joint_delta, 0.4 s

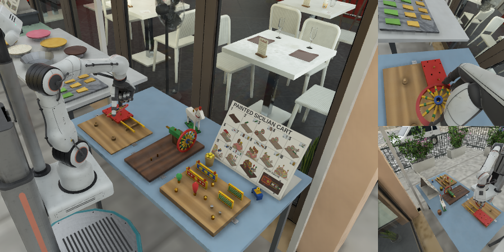R joints -27 -12 122 -3 63 -45, 389 232 123, -25 -17 -95, 61 74 -29, 86, tips 22 -6 177, 22 139 179, 9 64 89, -15 61 79, -31 60 72. Torso joints 386. Base. Camera -170 -1114 1048, 50 64 -59, 80 -59 3

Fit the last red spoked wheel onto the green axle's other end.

R457506460255525679485t501518503i500483503m500499500r500501500l501499500
